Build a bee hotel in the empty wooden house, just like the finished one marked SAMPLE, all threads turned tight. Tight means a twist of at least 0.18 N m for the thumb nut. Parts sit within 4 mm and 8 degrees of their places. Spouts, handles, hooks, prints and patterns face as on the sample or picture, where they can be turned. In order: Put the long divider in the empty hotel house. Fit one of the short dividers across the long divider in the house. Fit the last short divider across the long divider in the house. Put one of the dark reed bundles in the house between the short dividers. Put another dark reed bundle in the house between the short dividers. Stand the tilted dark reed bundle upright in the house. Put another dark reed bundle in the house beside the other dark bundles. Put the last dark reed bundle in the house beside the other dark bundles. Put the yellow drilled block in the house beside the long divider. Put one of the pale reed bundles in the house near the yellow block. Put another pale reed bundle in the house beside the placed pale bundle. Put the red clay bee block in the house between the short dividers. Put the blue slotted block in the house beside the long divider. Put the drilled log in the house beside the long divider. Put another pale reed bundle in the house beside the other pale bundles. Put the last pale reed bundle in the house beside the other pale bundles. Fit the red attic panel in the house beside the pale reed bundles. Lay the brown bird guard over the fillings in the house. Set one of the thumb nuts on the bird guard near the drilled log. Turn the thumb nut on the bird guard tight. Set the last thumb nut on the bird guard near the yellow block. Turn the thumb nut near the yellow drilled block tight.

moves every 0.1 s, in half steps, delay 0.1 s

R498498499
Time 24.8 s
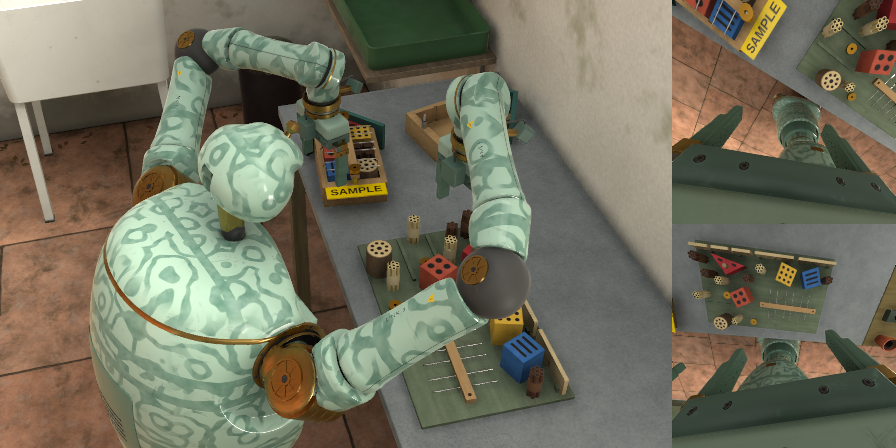C542 R544734515501600500552500415110e542702446 L488761582500600500552500414110e429721621

R498494499 L498494499
R497482498e492482497 L497480498e489470491
R495466497501500498500e486464496 L497466498501500498500e484448485
R493452496e482454498 L495454497e484442485
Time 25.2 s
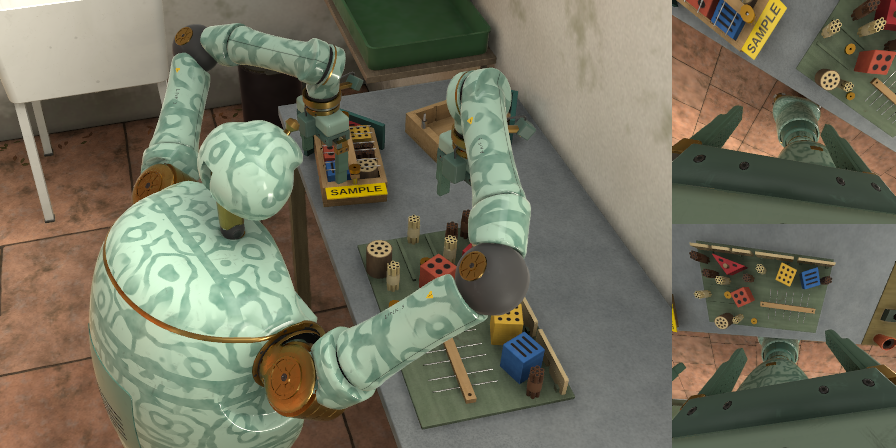C542 R544731515501600500552500415110e541700446 L488758582500600500552500414110e428718620

R497448498e480452501 L497448498e487442484
R500454500e484456502 L500454500e490448486
R500462500e488458499 L500462500e492454490
R500460500e488456499 L498460499e492452490
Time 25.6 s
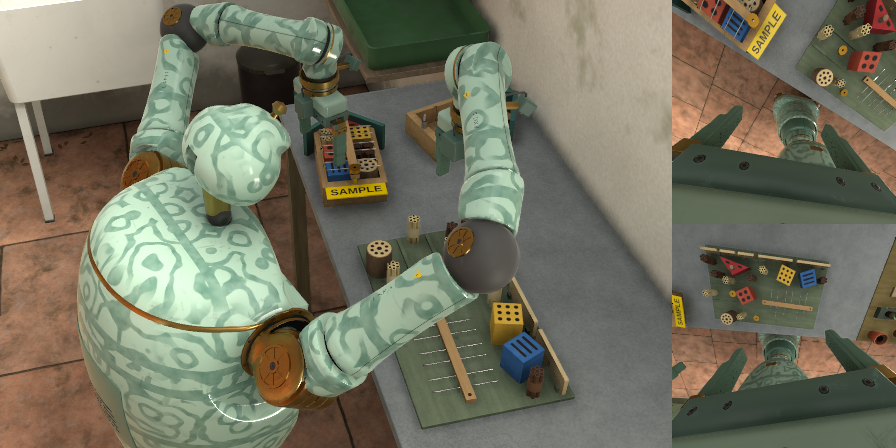C542 R543721515501600500552500415110e537690446 L487748581501600500552500414110e425706617

R500458500e487456501 L498456499e492448487
R500458500e487456501 L500458500e493450488
R502458501e487456501 L502458501e493452488
R502460501e489458502 L500460500e495452489
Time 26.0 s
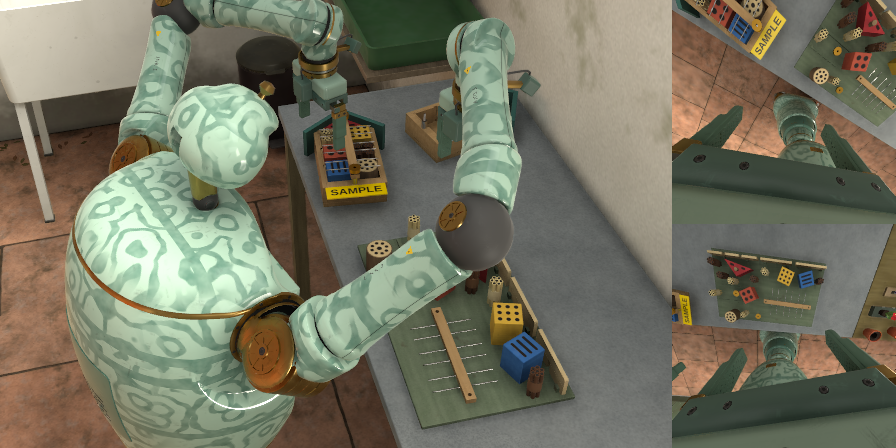C542 R543711515501600500552500415110e535680446 L487739581501600500552500414110e423695614

R501468498e492462502 L500466500e496454492
R501478498500500500500e496470499 L500478500e497464493
R502492501e499486502 L502492501499500502500e499482497
hold
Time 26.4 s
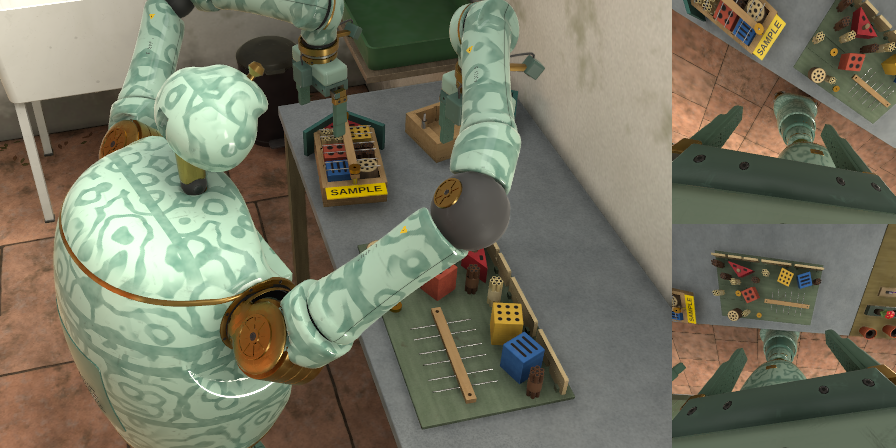C542 R544705515501600500552500415110e533672446 L488732581501600500552500414110e422685612

L500498500500500500500
R498496499500500500500 L498496499
hold
hold
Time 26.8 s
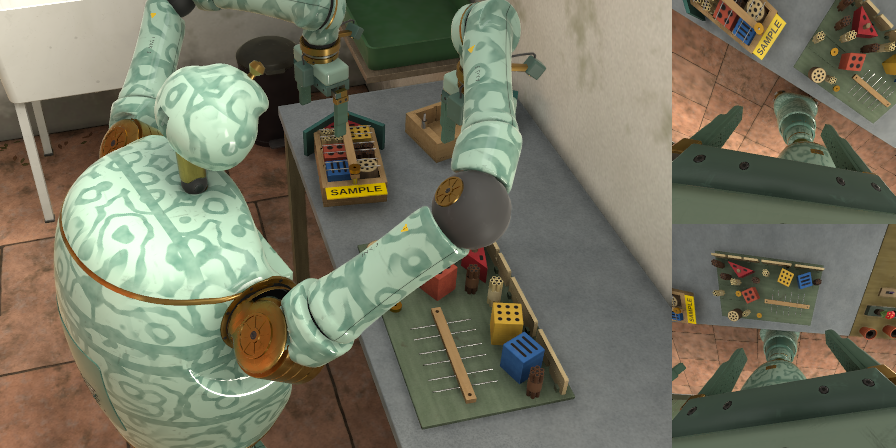C542 R544706515501600500552500415110e533671446 L488733582500600500552500414110e422685612

B500502495
B500505488
B499508479
B499511472
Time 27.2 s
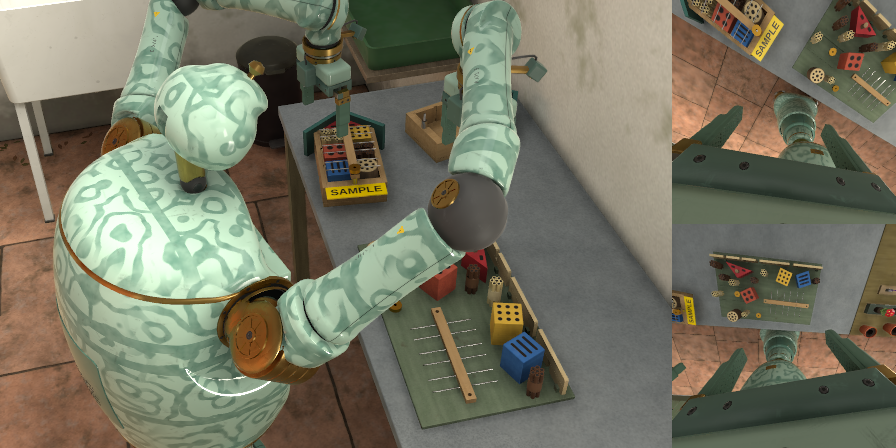C542 R544706513501600500550500414110e531671445 L489733581500600500550500413110e424685613

B500514464
B500517457
B499520450
B499522444
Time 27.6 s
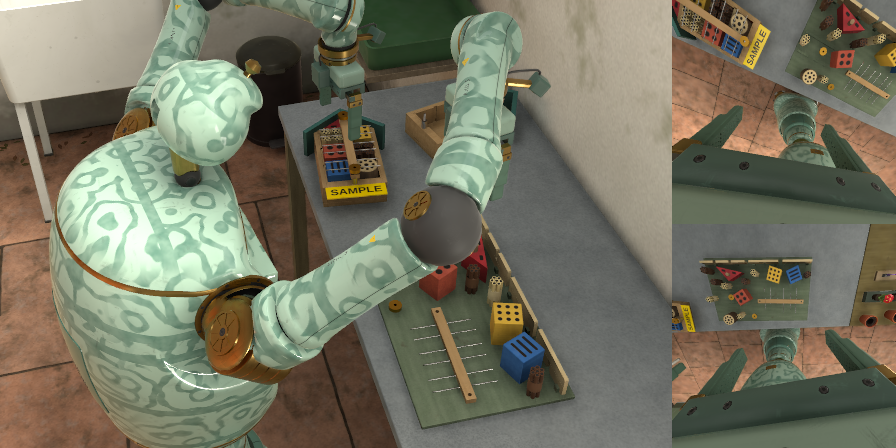C542 R543706505501600500540500408110e523671440 L497733579500600500539500408110e434685618

B500524438
B500526433
B500528429
B500530425
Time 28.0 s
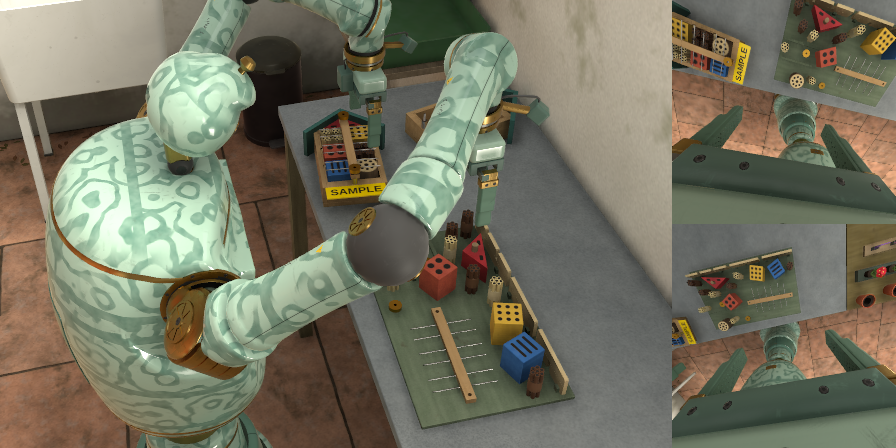C542 R539706492501600500521500402110e508671432 L508733574500600500520500402110e453685624

B500531422
B500531420
B500532419
B500532419
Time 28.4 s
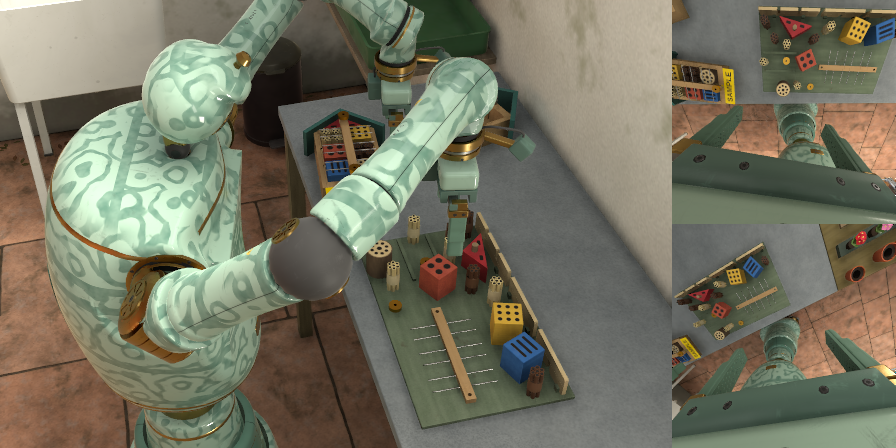C542 R531706478501600500497500400110e486671427 L520733565500600500496500400110e479685626

B500532419
B500532420
B500531422
B500529425
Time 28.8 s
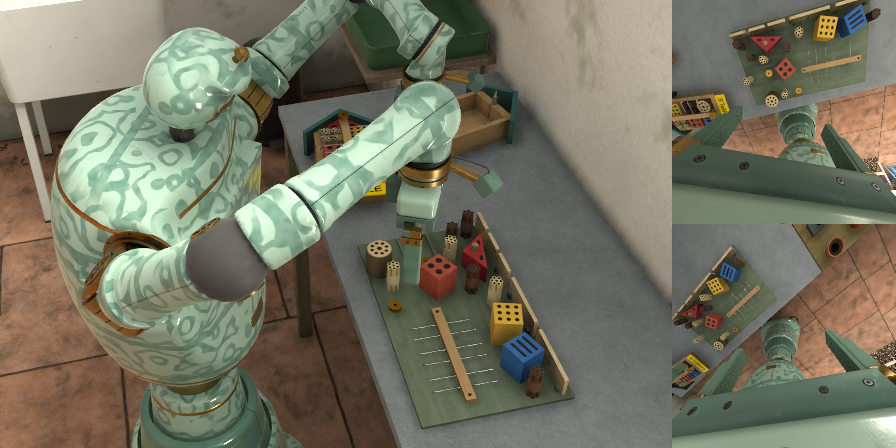C542 R519706466501600499472500404110e463671428 L530733552500600500472500404110e506685622

B500528429
B500527433
B500525437
B500522443
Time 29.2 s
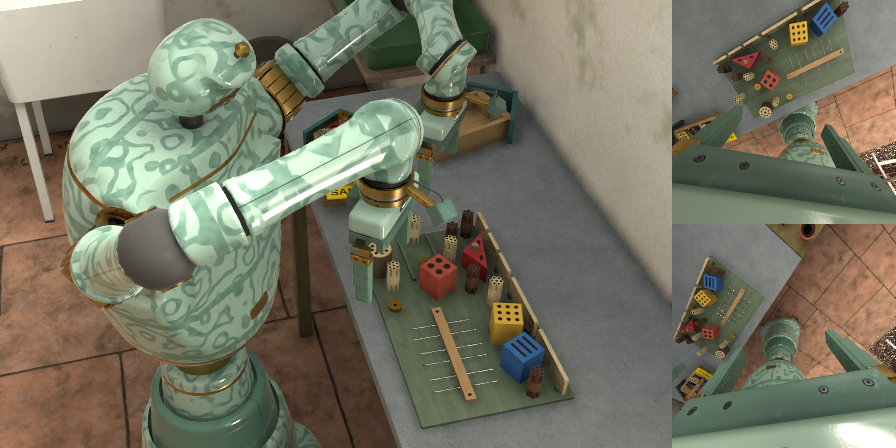C542 R507706458501600499452500412110e443671433 L536733540500600500452500412110e528685613

B500519450
B499517457
B499514463
B499511471
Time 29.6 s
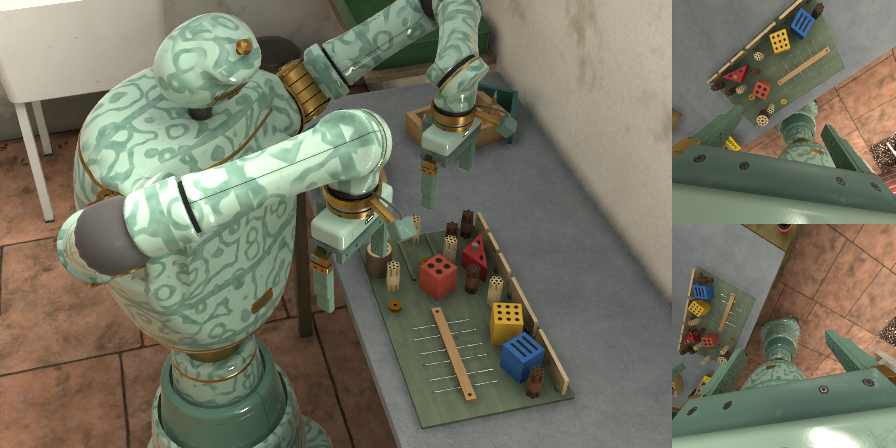C542 R497706454501600499440500420110e430671439 L539733530500600500439500421110e542685604

B500509479
B500506487
hold
hold
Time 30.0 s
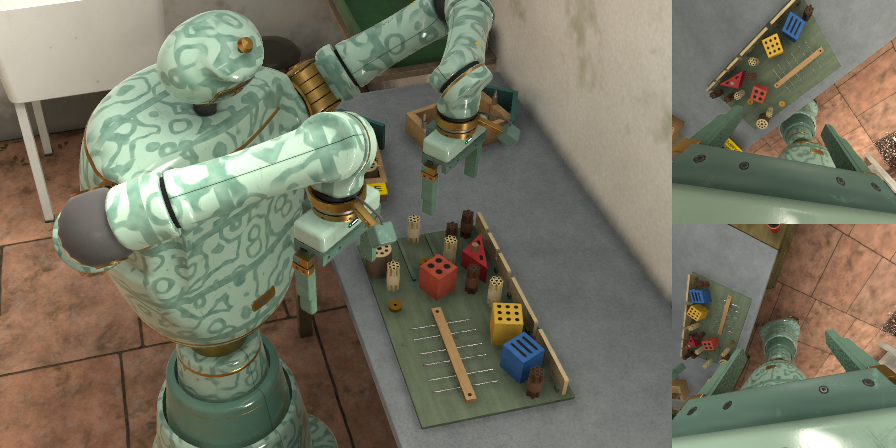C542 R494706453500600499435500424110e425671442 L540733527500600500435500424110e548685599

hold
hold
hold
R495500497500508500500 L504508508500502500460
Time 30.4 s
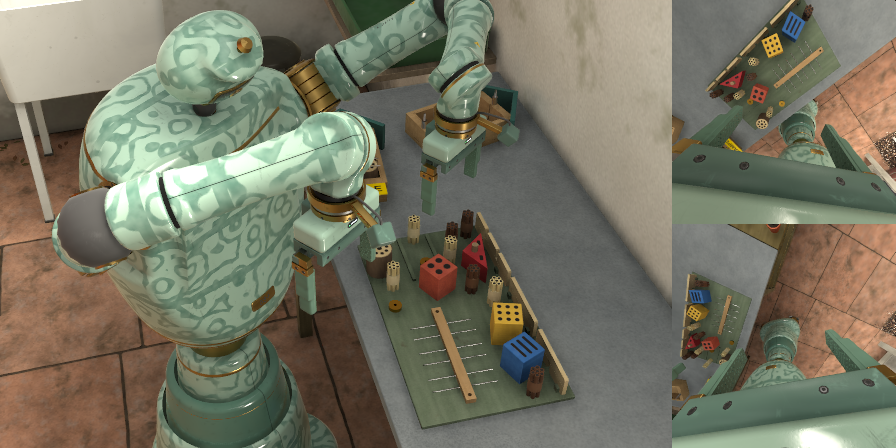C542 R494706453500600499435500424110e425671442 L539733527500600500435500424110e548685599

R488498490500518500500 L511518517500506500460
R481498485500528500500 L521536530500514500460
R481500482500534500500 L531552544500518500460
R479500481500536500500 L537562553500522500466
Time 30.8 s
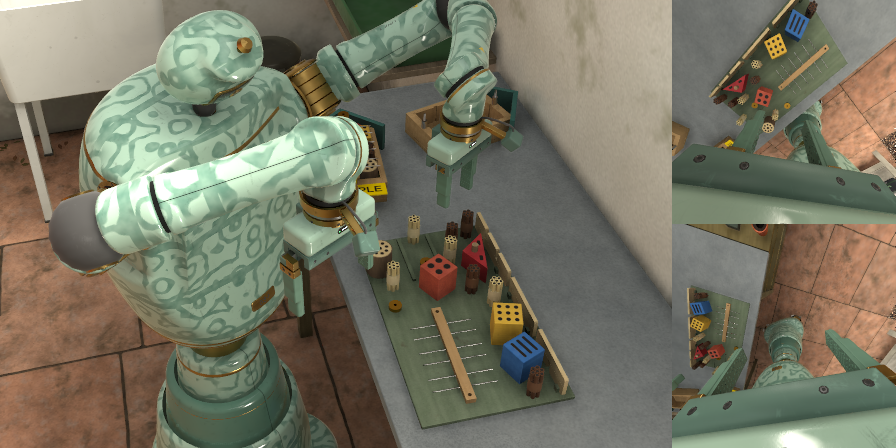C542 R491706450500600499424500435110e423672441 L543739532500600500429500429037e550689603

R477498480500538500500 L541568558500524500500
R477498480500538500500 L540570560500524500500
R477500480500536500500 L541570561501524498500
R477500480500536500500 L541570561501526498500
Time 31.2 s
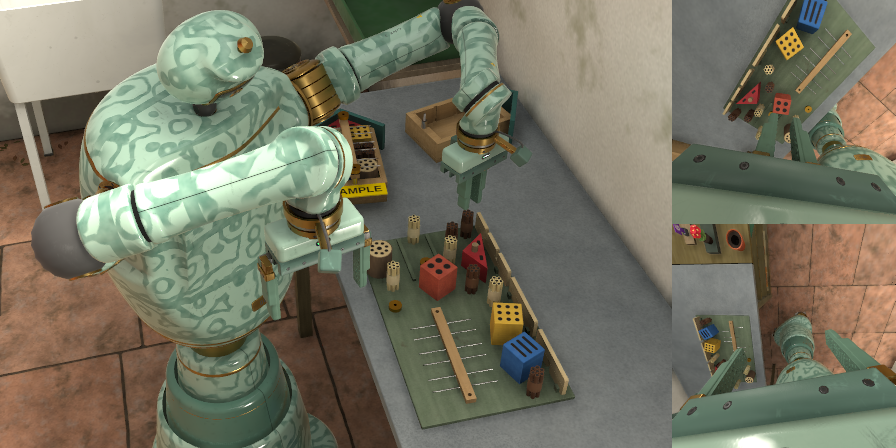C542 R486706446501600499409500459110e418672439 L552754544500600499418499443018e551703616

R478498478502538501500 L541570558500526500500
R477498480502538501500 L541570558500524500500
R477500480499536502500 L542570559501524498500
R477500480499536502500 L541572558501526498500
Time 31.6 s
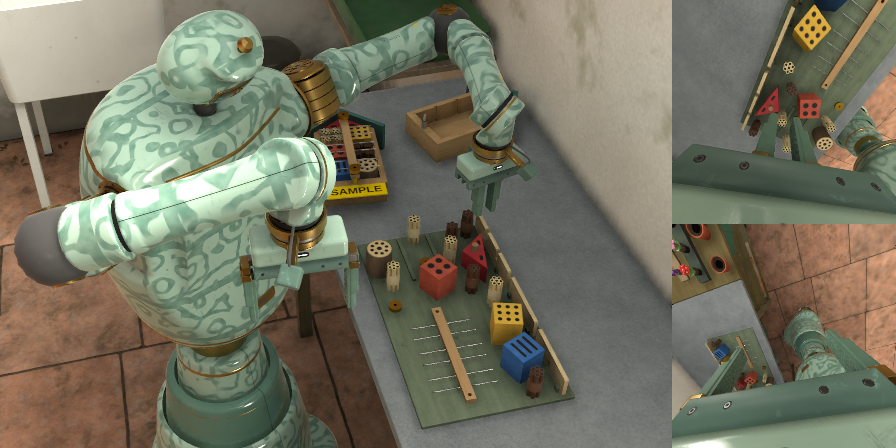C542 R481706441500600500401500487110e413673437 L562770557500600500408499460018e548715628

R477500480500536500500 L538572554500526500500
R478500478500536500500 L531566544500522500500
R478498478500538500500 L523558534501518498500
R477498480500538500500 L517554525
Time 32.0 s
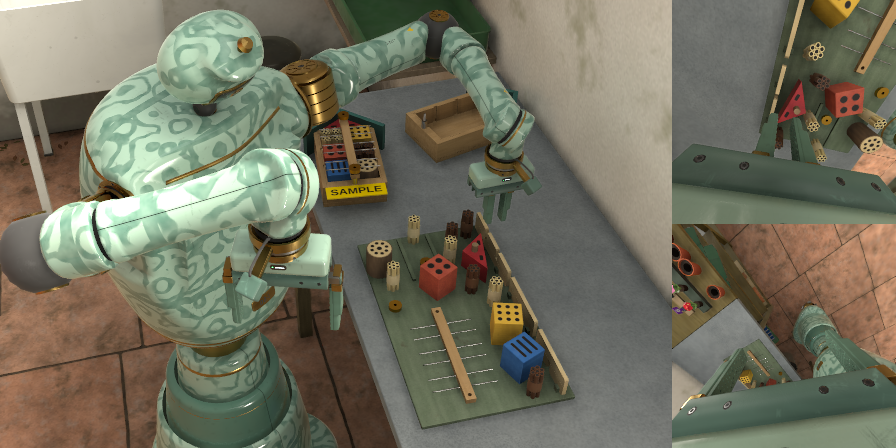C542 R477706436500600500401500515110e409674435 L570785568499600500403499477018e544722635

R479500481500536500500 L512552518
R482500483499528502500 L506542509
R486498488499520502500 L502530504
R492498494500512500500 L500516500
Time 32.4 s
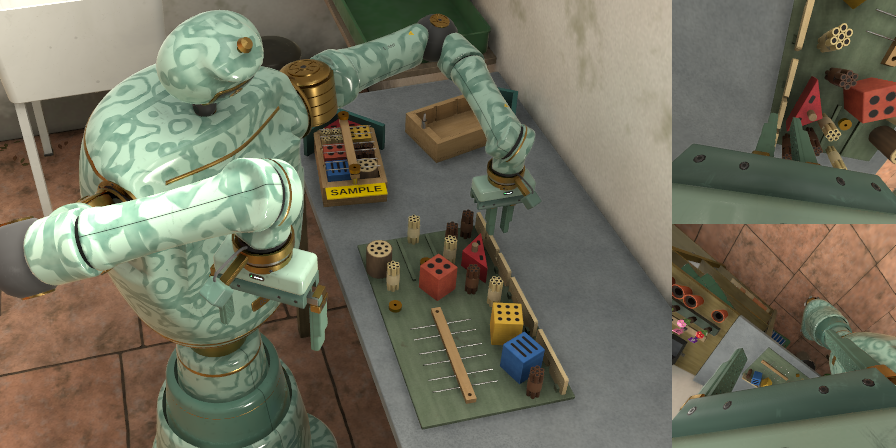C542 R473706432500600500408500539110e405675434 L572796571500600500402500479018e543724636

hold
hold
hold
hold
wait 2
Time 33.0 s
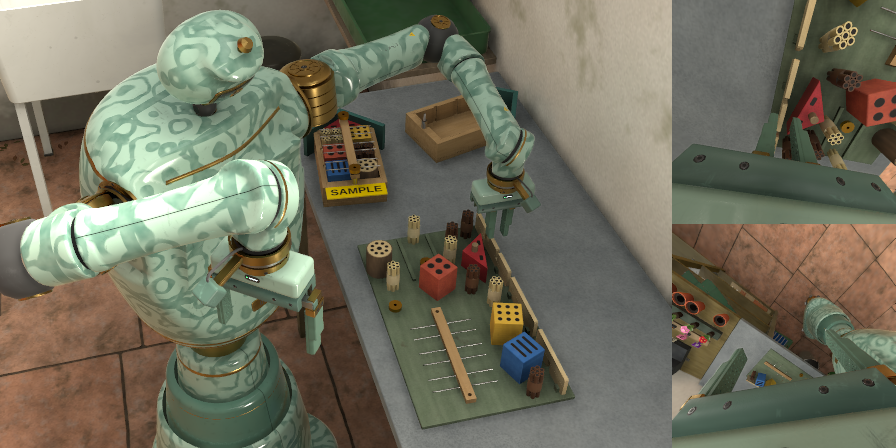C542 R472706432500600500409500542110e404676434 L572797571500600500402500479018e543725636

L497498501
hold
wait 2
L500508500
L502518501500502500500
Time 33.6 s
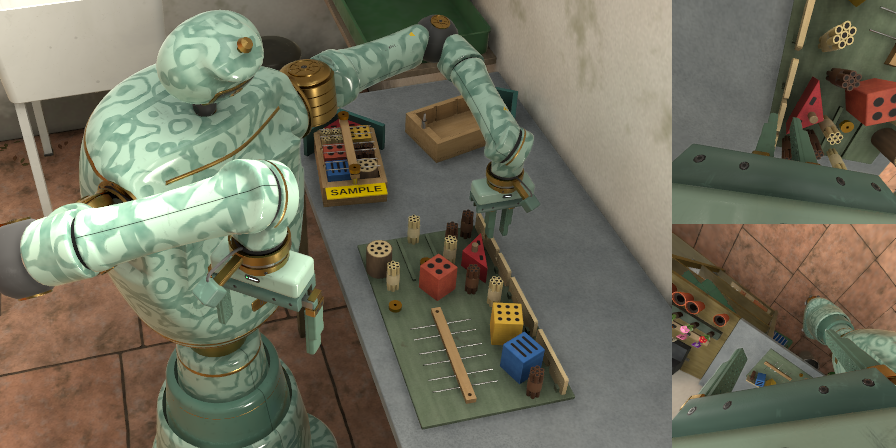C542 R472706432500600500409500542110e404676434 L572797571500600500402500479018e543725636

L502528501
L500536500
L500536500
L500532500
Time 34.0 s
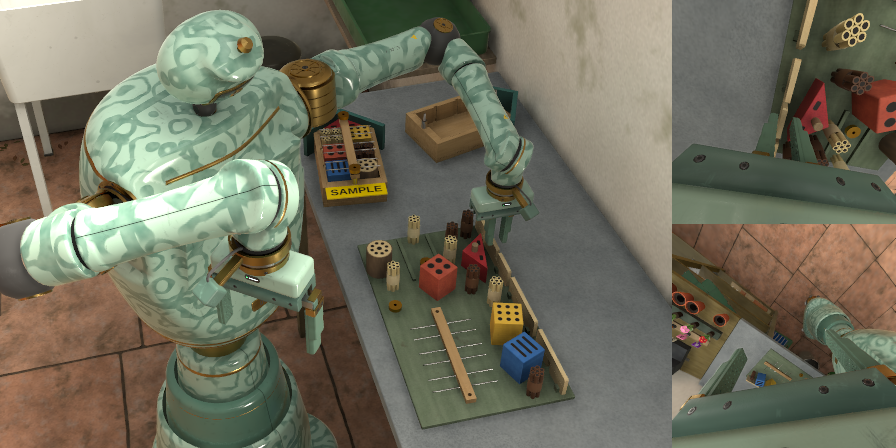C542 R472706432500600500409500542110e404676434 L572803571500600501402500480018e544726634

L500526500
L500520500
L500510500
hold
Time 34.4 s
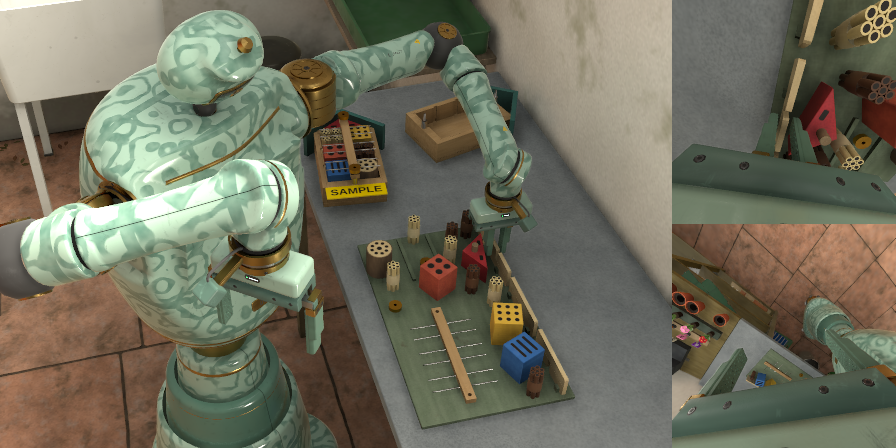C542 R472706432500600500409500542110e404676434 L572810571500600500402500480018e545727633

L499500502
L499500502500500500481
hold
hold
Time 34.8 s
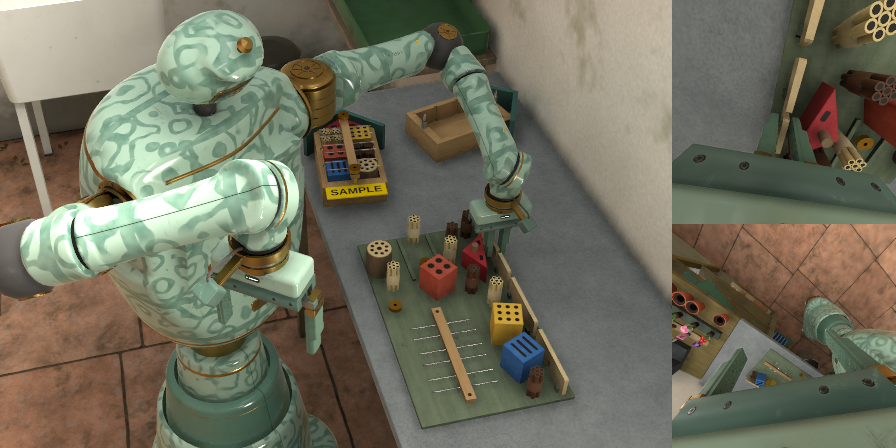C542 R472706432500600500409500542110e404676434 L572810571500600500402500480006e545727633

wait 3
L498492499
L498484499
L500478500
L500478500
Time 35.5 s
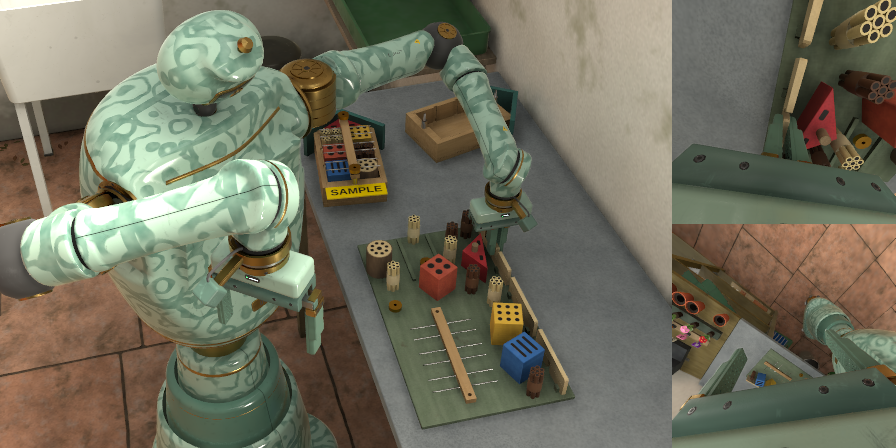C542 R472706432500600500409500542110e404676434 L572808571500600500402500480006e545727633

L500486500
L499494502
hold
hold
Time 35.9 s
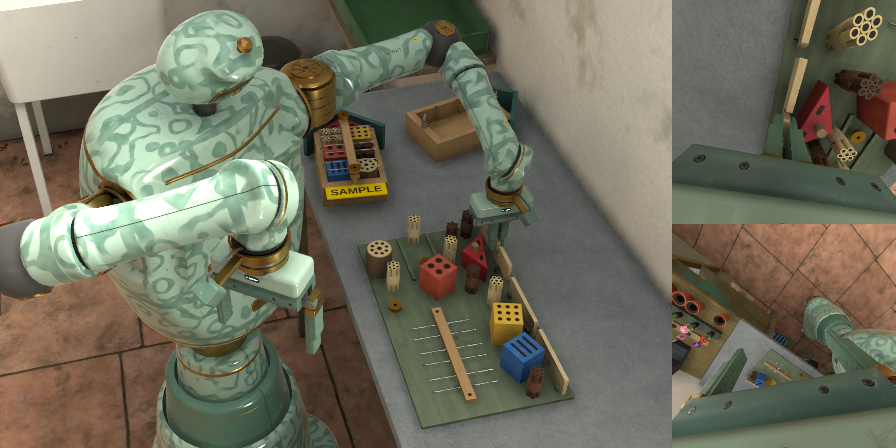C542 R472706432500600500409500542110e404676434 L572805571500600500402500480006e545726634

L500486500
L500470500
L500448500
L499430502
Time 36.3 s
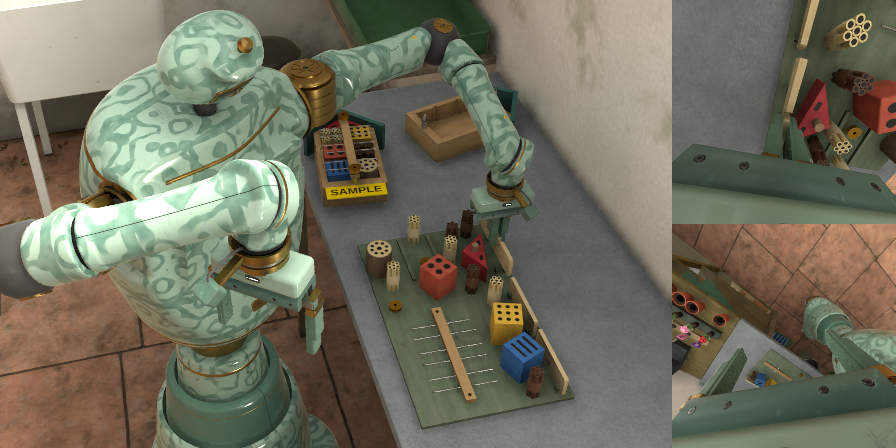C542 R472706432500600500409500542110e404676434 L572801571500600500402500480006e544726635

L498420513
L498420525500498500500
L499440538500488500500
L498464547500478500500
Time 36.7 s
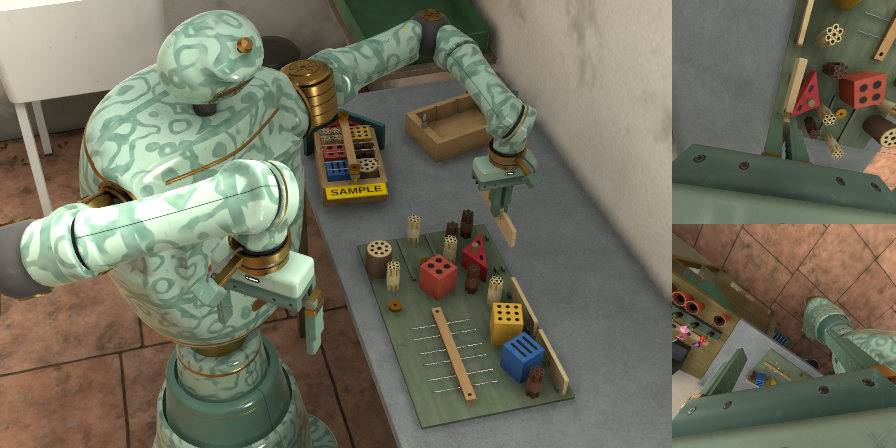C542 R472706432500600500409500542110e404676434 L572784575501600500402501478006e540724639

L497480555502470501500
L498488561502464501500
Re500500500 L498494568500462500500e455518540
L498496575500462500500
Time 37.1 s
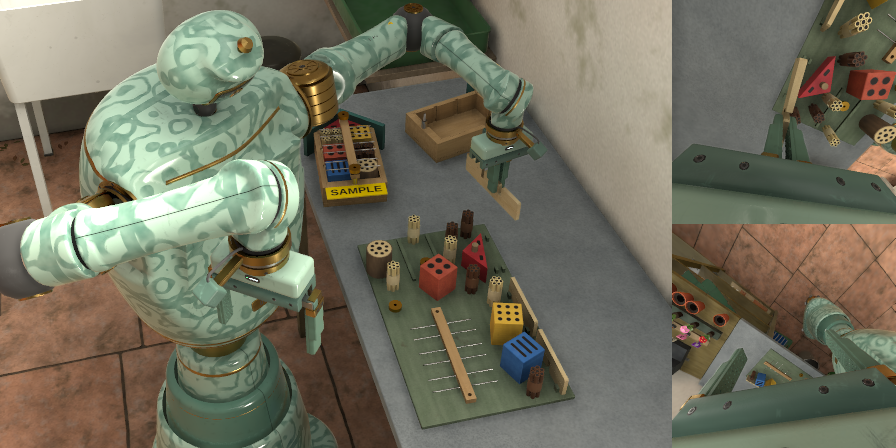C542 R472706432500600500409500542110e404676434 L572780588500600500411500455006e533725647

L498498580500462500500
L496500582502462501500
R500500500 L496500582502462501500
L498500580500462500500e450516525
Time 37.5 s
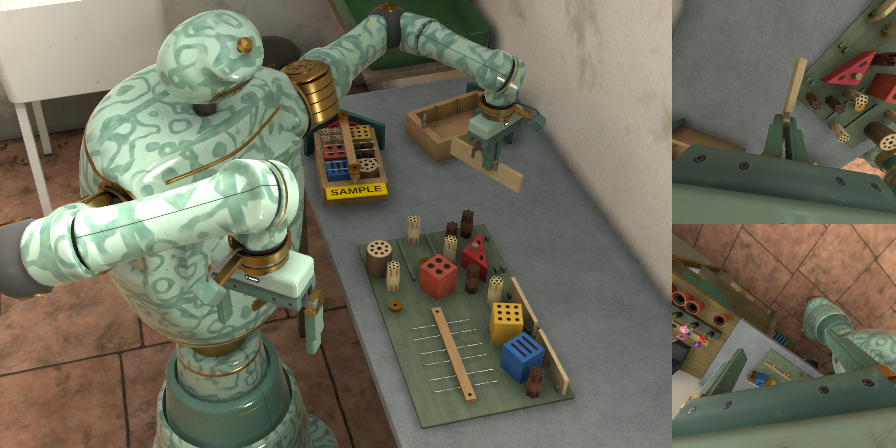C542 R472706432500600500409500542110e404676434 L572780605500600500427500431006e521729656

L498500580501464498500e451516523
L499498581503462499500e456510519
L496498582502462501500e461506515
L498500580500462500500e462506513
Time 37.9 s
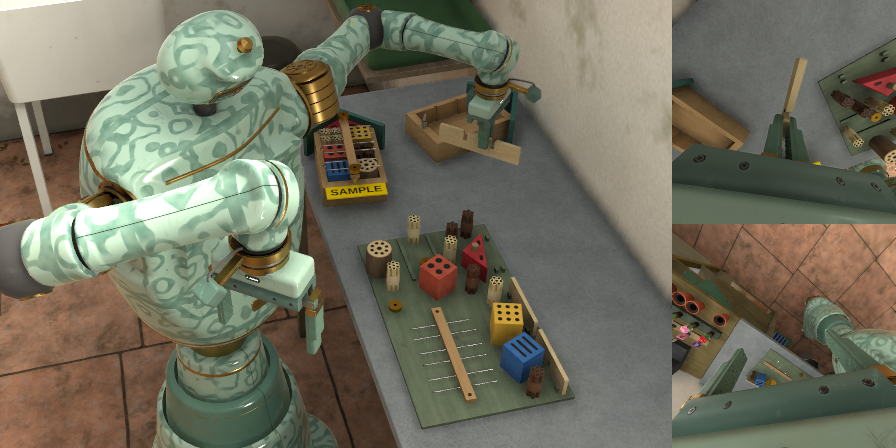C542 R472706432500600500409500542110e404676434 L571780623500600500450500413006e510731661

L498500580501462498500e466504511
L498500580503464499500e469502511
L498498580500464500500e474502507
L498498580500462500500e477504506
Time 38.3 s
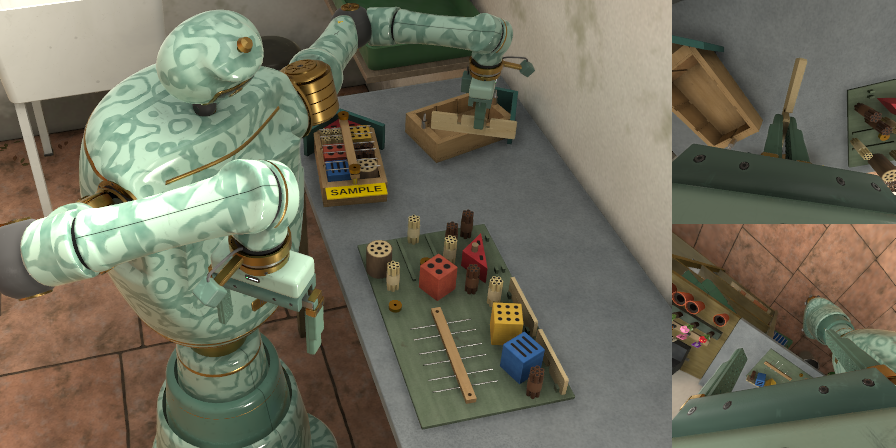C542 R472706432500600500409500542110e404676434 L571780641500600500477500403006e503732663

L496500582502462501500
L496500582503462499500
L498498580501462498500
L499500578501462498500e494504501
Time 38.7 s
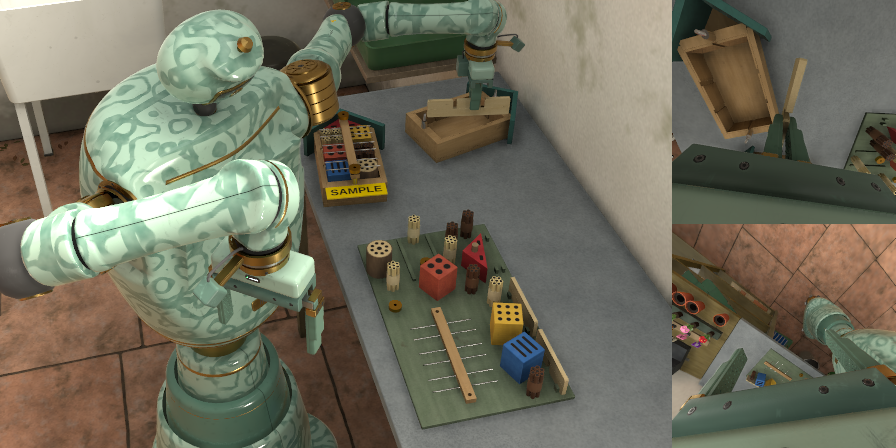C542 R472706432500600500409500542110e404676434 L570780659500600500506500400006e499732664

L499504574500464500500
L499508567502464501500
L499512557503464499500
L499518549501468498500
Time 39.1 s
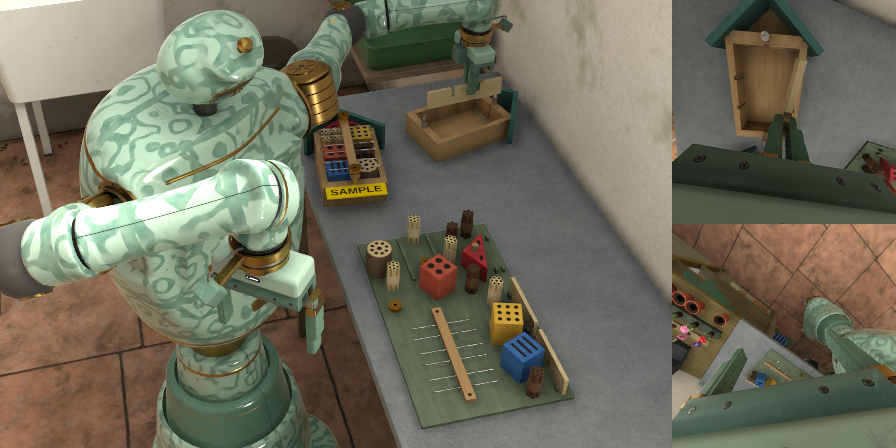C542 R472706432500600500409500542110e404676434 L570781675500600500534500406006e499732664

L498530542501482498500
L498540535e506524494
L500540522500500500500
L500532507
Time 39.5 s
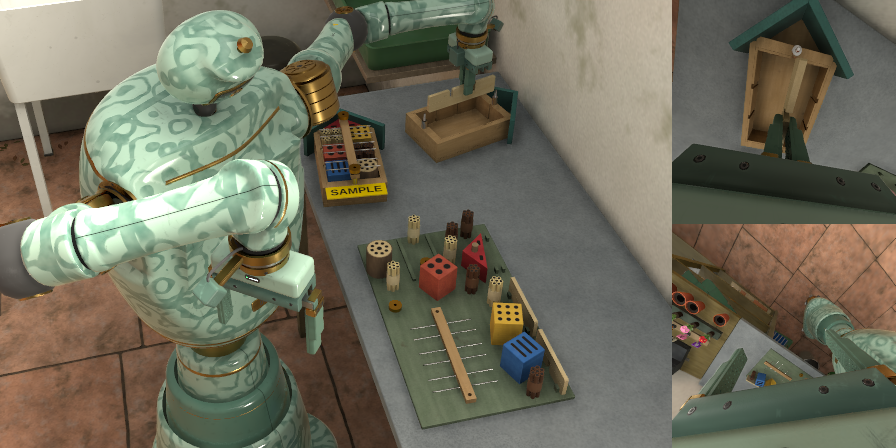C542 R472706432500600500409500542110e404676434 L570789684500600500545500411006e500735664

L499516502
hold
hold
hold
hold
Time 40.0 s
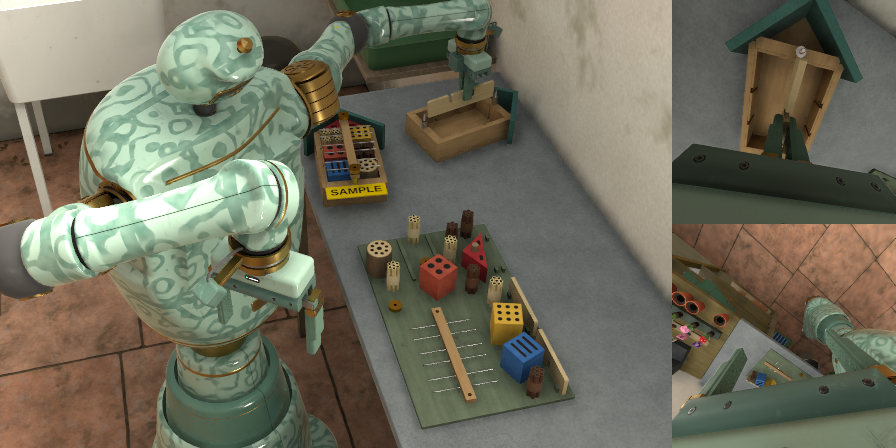C542 R472706432500600500409500542110e404676434 L570792684500600500545500411006e500736663

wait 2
L501502498
L501506498
L501508498
L500510500
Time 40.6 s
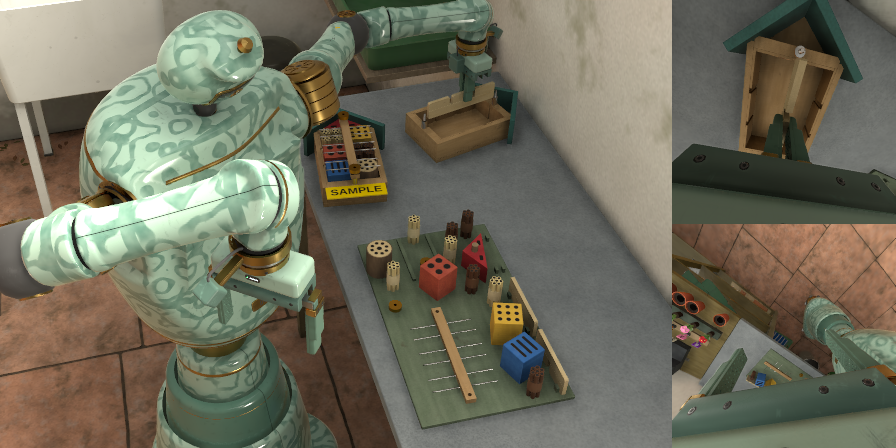C542 R472706432500600500409500542110e404676434 L570793684500600500545500411006e500736663

L499510502
L499510502
L500510500
L500510500
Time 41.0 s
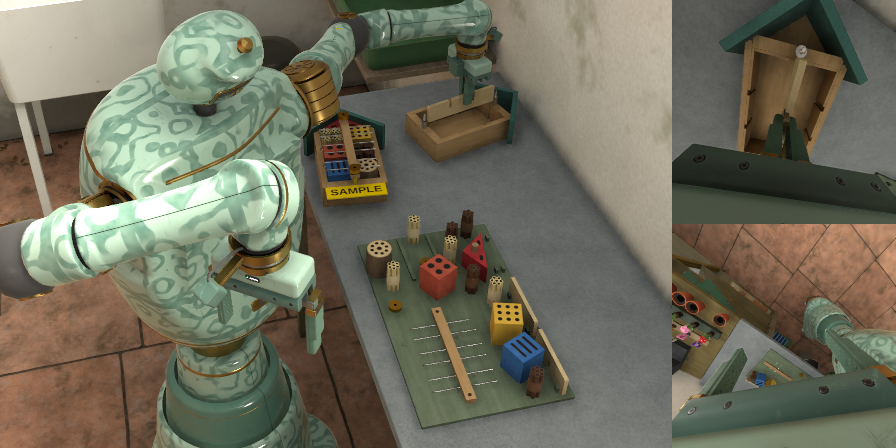C542 R472706432500600500409500542110e404676434 L570795684500600500545500411006e501737663

L500510500
L498510499
L498510499
L500510500
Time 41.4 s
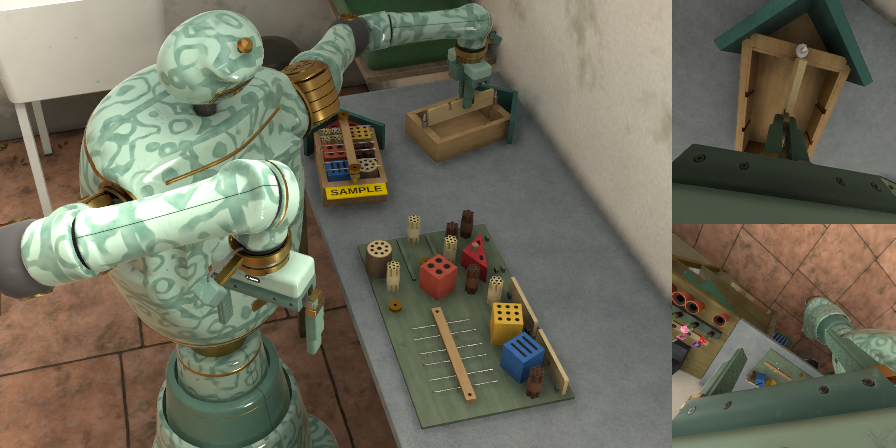C542 R472706432500600500409500542110e404676434 L570798684500600500545500411006e501738663

L500510500
L500510500
L500510500
L500510500
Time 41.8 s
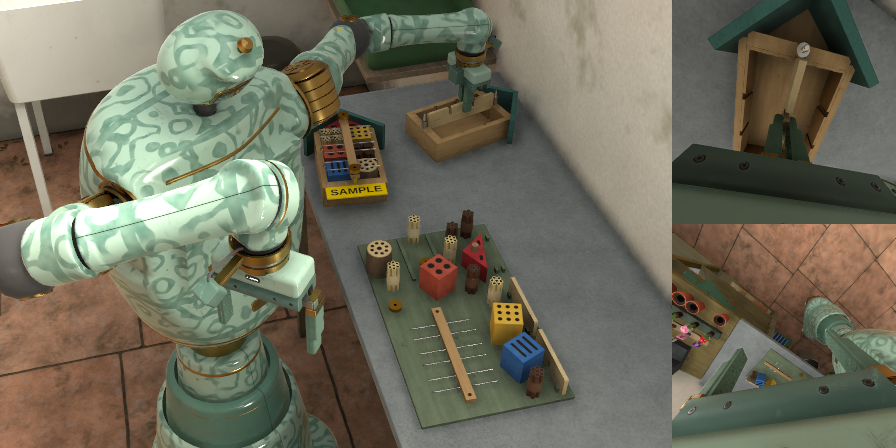C542 R472706432500600500409500542110e404676434 L570800684500600500545500411006e501739663

L498510499e501510498
L498510499e499514497
L500510500e499508497
L500510500
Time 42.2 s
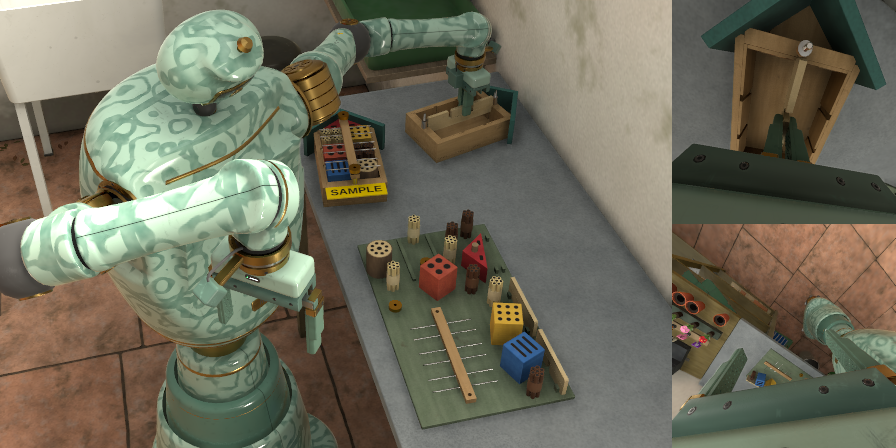C542 R472706432500600500409500542110e404676434 L570803684500600500545500411006e501741662

L500508500
L500510500
L500510500
L500510500
